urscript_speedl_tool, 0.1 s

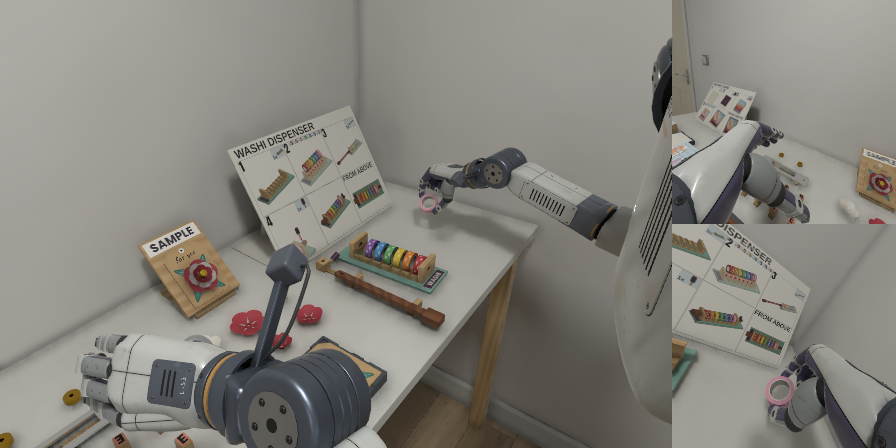R 210 505 983, -29 91 28, -48 -39 79, 26, tips 15 17 124, 15 72 125, 7 45 64, -10 43 57, -22 42 51. L -191 343 340, -34 61 72, 94 30 18, 96, tips 15 12 123, 21 -106 124, 4 -106 125, -13 -107 122, -28 -104 102. Base. Camera 597, -2 50 87, 100 3 0

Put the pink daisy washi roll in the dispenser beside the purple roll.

speedl(in_tool([0.176, 0.047, 0.005, -0.13, -0.21, -1.60]), a=5) # right
rq_move(226) # right
set_thumb([0.000, 0.000, 0.000]) # right
set_index([0.000, 0.000, 0.000]) # right
set_middle([0.000, 0.000, 0.000]) # right
set_ring([0.000, 0.000, 0.000]) # right
set_little([0.000, 0.000, 0.000]) # right
speedl(in_tool([0.000, 0.000, 0.000, 0.00, 0.00, 0.00]), a=5) # left
rq_move(0) # left
set_thumb([0.000, 0.000, 0.000]) # left
set_index([0.000, 0.000, 0.000]) # left
set_middle([0.000, 0.000, 0.000]) # left
set_ring([0.000, 0.000, 0.000]) # left
set_little([0.000, 0.000, 0.000]) # left
set_base([0.000, 0.000, 0.00])
